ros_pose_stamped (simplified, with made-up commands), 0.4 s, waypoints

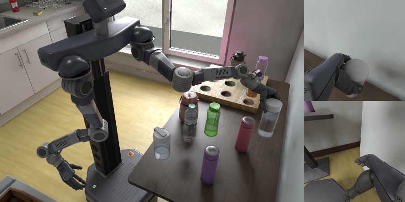R 62 -301 608, 27 54 -80, 89 -45 0, 96, tips 15 -12 123, 21 106 124, 4 106 125, -13 107 122, -28 104 102. L 737 396 950, 55 -41 -73, -59 -81 0, 64, tips 14 -8 124, 21 -86 125, 4 -88 126, -13 -83 122, -28 -84 109. Base. Camera 886 -678 1692, -52 62 -59, 78 63 -3
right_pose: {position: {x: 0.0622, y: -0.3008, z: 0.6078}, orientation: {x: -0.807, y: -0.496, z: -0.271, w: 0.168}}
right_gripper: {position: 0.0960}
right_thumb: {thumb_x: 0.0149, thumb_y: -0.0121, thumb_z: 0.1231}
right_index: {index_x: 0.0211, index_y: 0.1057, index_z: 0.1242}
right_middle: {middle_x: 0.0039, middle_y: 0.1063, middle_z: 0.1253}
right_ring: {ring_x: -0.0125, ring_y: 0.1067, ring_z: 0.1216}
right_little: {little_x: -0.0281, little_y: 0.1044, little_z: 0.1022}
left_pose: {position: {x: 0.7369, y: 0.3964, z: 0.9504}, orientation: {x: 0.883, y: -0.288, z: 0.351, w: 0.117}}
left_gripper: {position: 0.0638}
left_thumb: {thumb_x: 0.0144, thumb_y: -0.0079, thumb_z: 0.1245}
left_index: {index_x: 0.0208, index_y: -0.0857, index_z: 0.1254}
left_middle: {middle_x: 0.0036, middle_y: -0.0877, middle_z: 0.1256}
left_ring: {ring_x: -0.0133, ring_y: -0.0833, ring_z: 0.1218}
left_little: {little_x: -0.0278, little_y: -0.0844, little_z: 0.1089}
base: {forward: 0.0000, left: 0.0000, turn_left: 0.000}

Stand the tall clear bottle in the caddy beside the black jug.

right_pose: {position: {x: 0.0620, y: -0.3008, z: 0.6077}, orientation: {x: -0.807, y: -0.496, z: -0.271, w: 0.168}}
left_pose: {position: {x: 0.6278, y: 0.4881, z: 0.9773}, orientation: {x: 0.910, y: -0.189, z: 0.361, w: 0.077}}
left_gripper: {position: 0.0488}
left_thumb: {thumb_x: 0.0160, thumb_y: -0.0318, thumb_z: 0.1218}
left_index: {index_x: 0.0205, index_y: -0.0759, index_z: 0.1249}
left_middle: {middle_x: 0.0040, middle_y: -0.0790, middle_z: 0.1245}
left_ring: {ring_x: -0.0125, ring_y: -0.0799, ring_z: 0.1215}
left_little: {little_x: -0.0278, little_y: -0.0844, little_z: 0.1088}
